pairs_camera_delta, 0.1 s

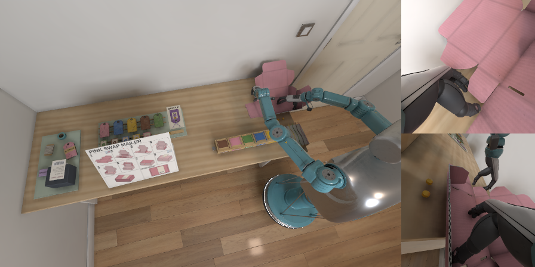R 624 -204 1355, -2 34 94, -92 -38 12, 96, tips 16 -11 123, 21 106 124, 4 106 125. L 394 -271 1367, -2 37 93, 0 93 -37, 42, tips 16 -19 124, 21 -76 125, 4 -76 125. Base. Camera 1151, 2 -41 -91

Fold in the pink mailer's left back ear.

R: position x=+5 y=+4 z=+14 rotation rx=-0.8 ry=+1.6 rz=-0.4 grip=-9 thumb thumb_x=-2 thumb_y=+5 thumb_z=+1 index index_x=+0 index_y=+0 index_z=+0 middle middle_x=-1 middle_y=-8 middle_z=+2 | L: position x=+14 y=+10 z=+1 rotation rx=-0.5 ry=+0.8 rz=+2.3 grip=+1 thumb thumb_x=+0 thumb_y=+0 thumb_z=+0 index index_x=+0 index_y=+0 index_z=+0 middle middle_x=+0 middle_y=+0 middle_z=+0 | base forward=+0 left=+0 turn_left=+0.0
